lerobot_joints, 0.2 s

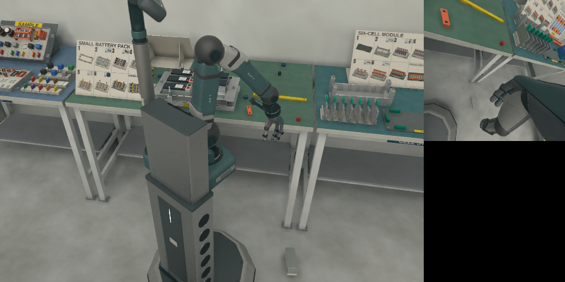R joints 22 -3 142 25 -10, 351 -111 931, -37 3 -93, 91 -22 -36, 40, tips 15 19 124, 21 74 126, 4 74 125. Torso joints 587. Base. Camera -758 -795 1947, 57 53 -63, 67 -74 -1
{"j1.pos": 22.5, "j2.pos": -2.5, "j3.pos": 141.9, "j4.pos": 24.8, "j5.pos": -10.5, "grip.pos": 41, "thumb_x.pos": 15.2, "thumb_y.pos": 19.5, "thumb_z.pos": 124.3, "index_x.pos": 20.8, "index_y.pos": 74.0, "index_z.pos": 125.6, "middle_x.pos": 4.1, "middle_y.pos": 74.1, "middle_z.pos": 125.3, "t1.pos": 587.4, "forward.pos": 0.0, "left.pos": 0.0, "turn_left.pos": 0.0}

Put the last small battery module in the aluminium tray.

{"j1.pos": 22.5, "j2.pos": -3.2, "j3.pos": 141.6, "j4.pos": 25.8, "j5.pos": -10.5, "grip.pos": 41, "thumb_x.pos": 15.6, "thumb_y.pos": 19.5, "thumb_z.pos": 124.6, "index_x.pos": 20.9, "index_y.pos": 74.3, "index_z.pos": 125.7, "middle_x.pos": 4.0, "middle_y.pos": 74.3, "middle_z.pos": 125.5, "t1.pos": 561.7, "forward.pos": -0.1, "left.pos": 0.0, "turn_left.pos": 0.0}
